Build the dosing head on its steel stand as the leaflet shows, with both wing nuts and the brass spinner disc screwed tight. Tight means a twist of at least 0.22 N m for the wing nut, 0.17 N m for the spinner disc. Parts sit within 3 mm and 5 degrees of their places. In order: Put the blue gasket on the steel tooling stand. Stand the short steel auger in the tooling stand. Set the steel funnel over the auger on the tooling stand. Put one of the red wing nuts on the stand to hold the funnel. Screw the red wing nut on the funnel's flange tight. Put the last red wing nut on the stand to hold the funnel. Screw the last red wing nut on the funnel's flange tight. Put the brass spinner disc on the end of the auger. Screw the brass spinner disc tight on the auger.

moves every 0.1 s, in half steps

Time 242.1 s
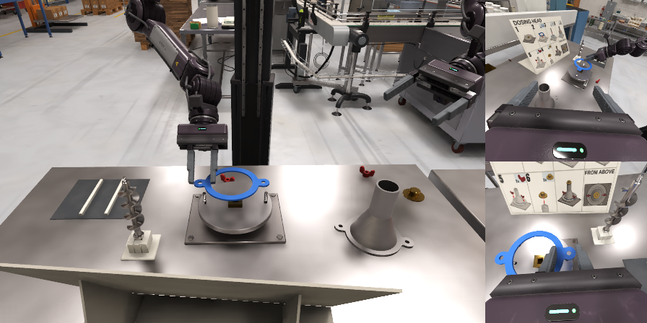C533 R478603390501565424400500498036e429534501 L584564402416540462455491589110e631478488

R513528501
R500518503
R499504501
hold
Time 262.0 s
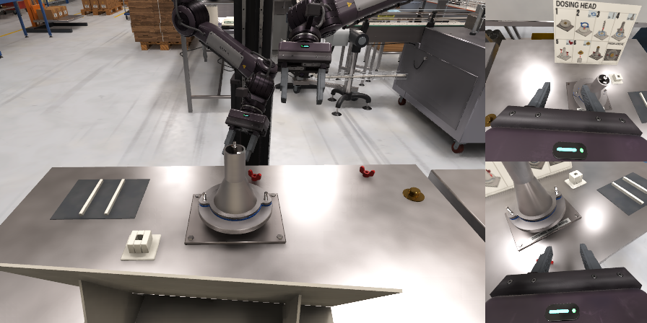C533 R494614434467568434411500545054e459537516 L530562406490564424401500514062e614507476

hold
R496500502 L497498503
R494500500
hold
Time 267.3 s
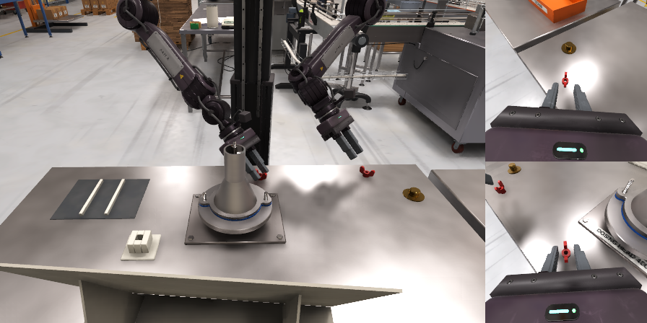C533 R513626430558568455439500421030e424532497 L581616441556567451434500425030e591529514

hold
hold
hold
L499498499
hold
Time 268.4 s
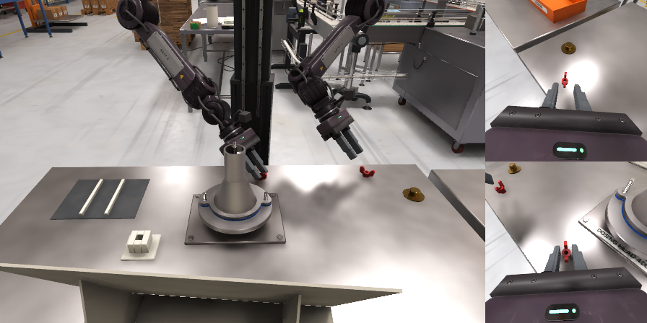C533 R513626430558568455439500421017e425532497 L580616441556567451434500425030e591529513

hold
hold
R500490503 L504508498
R500476503 L517522491501498501500
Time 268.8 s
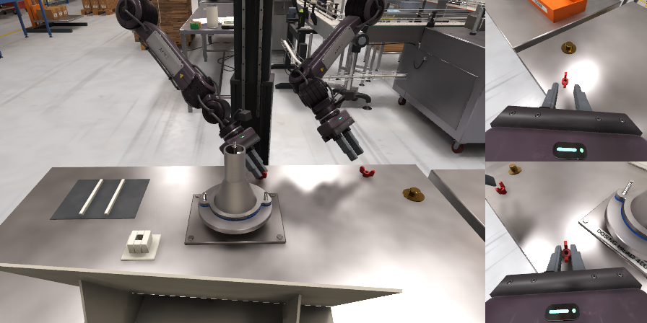C533 R513625431558568455439500421017e424532497 L581617440556567451434500424030e591529513

R499460501 L526534483
R500448500 L529540478
R500450500 L527534479
R499460501 L521524484
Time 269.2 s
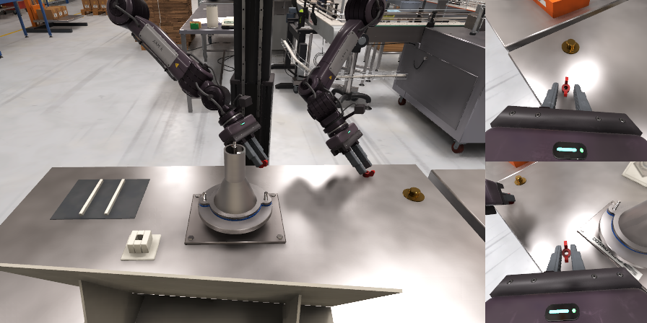C533 R513615430558568455439500421017e418530498 L588625435557567452435500424030e590530511

R500476503 L512512492
R500490503
R499496501
L499498501
hold
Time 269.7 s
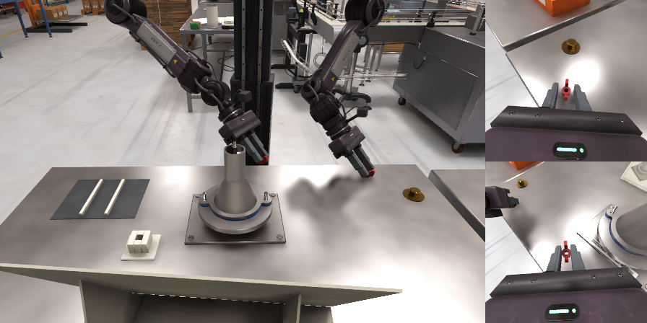C533 R513613430558568455439500421017e416529498 L589626434556567452435500424030e590530510

L499500501500500500470
hold
hold
hold
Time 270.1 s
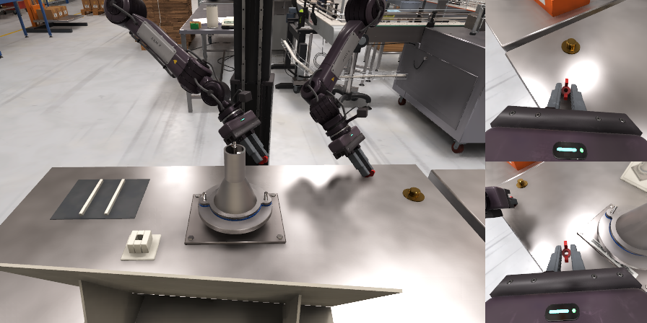C533 R513613430558568455439500421017e416529498 L589627434556567452435500424018e590531510

hold
hold
R490496496500502500500 L500490500
R475492485500508500500 L500474500
R455486469500514500500 L500458503
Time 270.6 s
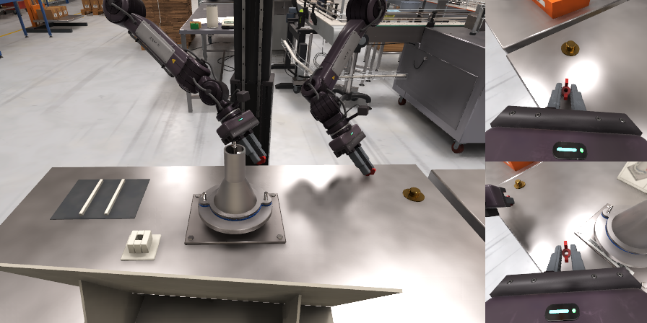C533 R511612429557568454436500423017e415529498 L589624434556567452435500424017e591530510

R436480457499522501500 L499448504
R421476449499526499500 L499450501
R414476446499528499500 L499460501
R413474441500530500500 L500474500
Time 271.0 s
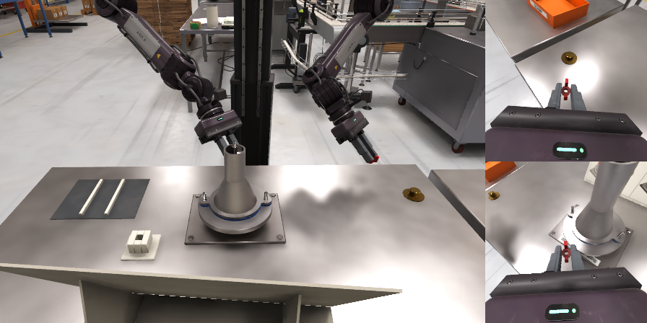C533 R494607417547568444423500436017e409526500 L589614434556568452435500424017e597526512

R413472441500530500500
R418478444499528501500e486492506
R427486446499526501500
R450500457500518500500
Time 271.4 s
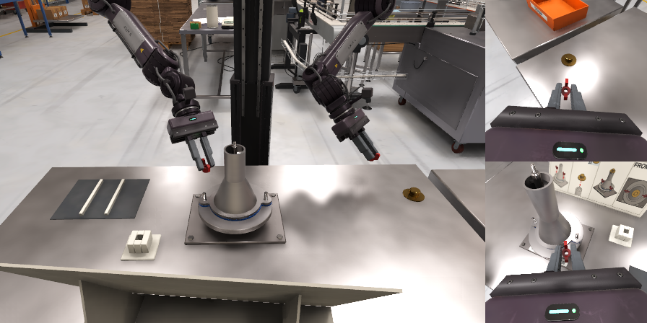C533 R476603404534568435411500454017e405524501 L589613434556567452435500424017e597526512

R477514468500508500500
R496518483
hold
hold
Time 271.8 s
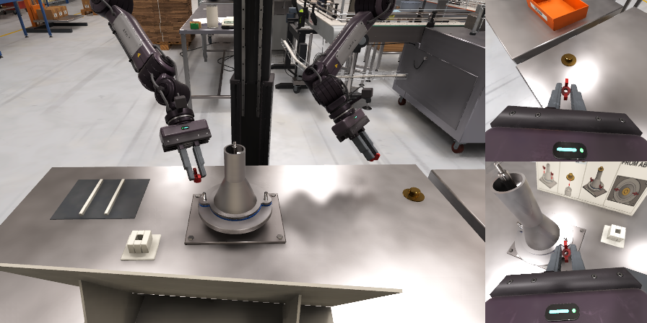C533 R474606399531568434410500457017e407525498 L589613434556567452435500424017e597526512

R500498503500502500500
hold
hold
R505500491 L499498501
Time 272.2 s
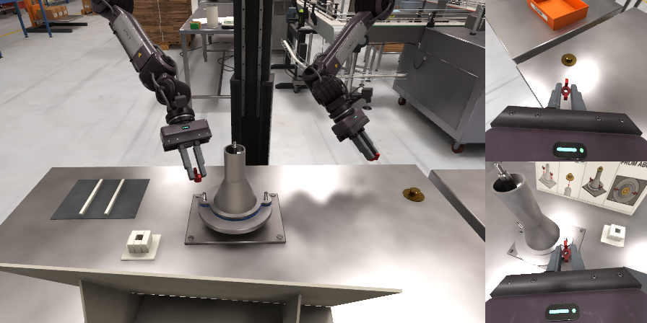C533 R474606400531568434409500458017e408525499 L589613434556567452435500424017e597526512

R512500478
R516502468
R517500464
R514500470
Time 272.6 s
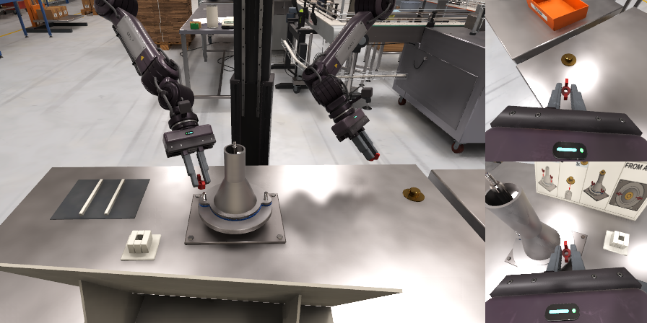C533 R477606393531568434409500458017e412526493 L589613434556567452435500424017e597526512

R510500480
R505502491
R500508500
R500514503
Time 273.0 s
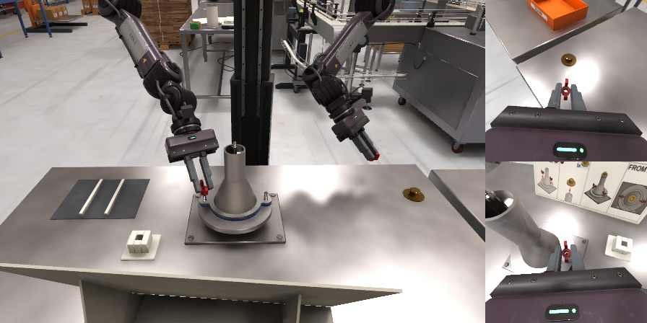C533 R478608390531568434409500458017e415526491 L589613434556567452435500424017e597526512

R497518503
R499518501
R499510501
R499504501
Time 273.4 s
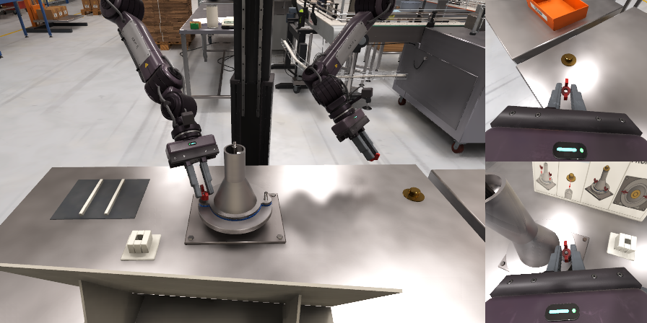C533 R478611390531568434409500458017e417527490 L589613434556567452435500424017e597526512

R500504503
hold
hold
hold
R499504501500500500514
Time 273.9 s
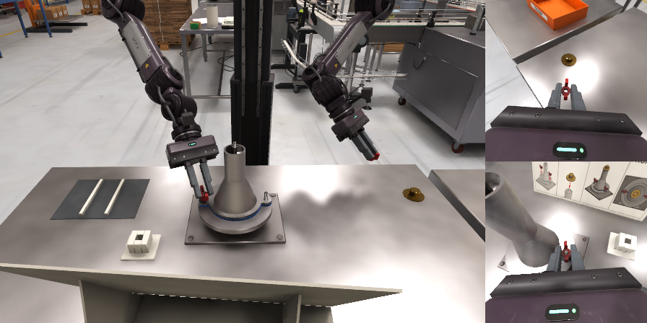C533 R478611390531568433409500458017e417527490 L589613434556567452435500424017e597526512

R499504501500500500507
hold
hold
R501498501
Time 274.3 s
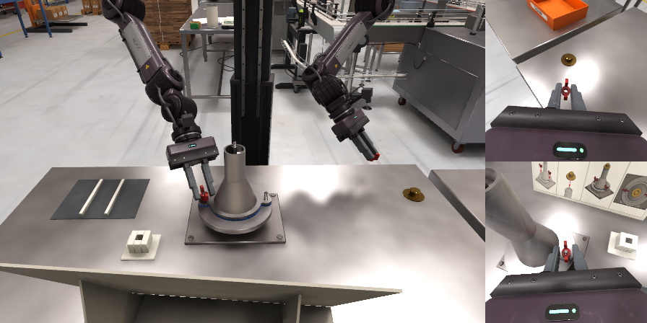C533 R478612389531568434409500458024e418527490 L589613434556567452435500424017e597526512

R500488503 L500498503
R497480503
R497478503
R499482501
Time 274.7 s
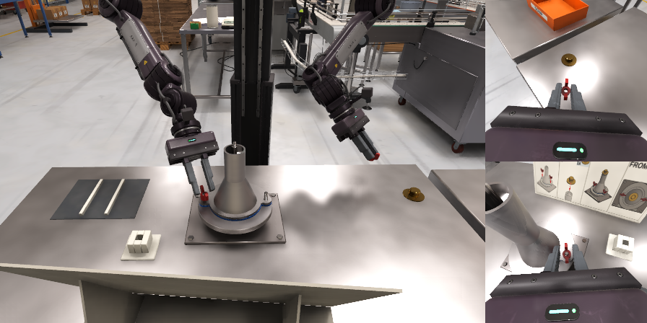C533 R478608390531568433409500458024e416526491 L589613434556567452435500424017e597526512

R499490501
hold
R499498501
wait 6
R500498503500500500523
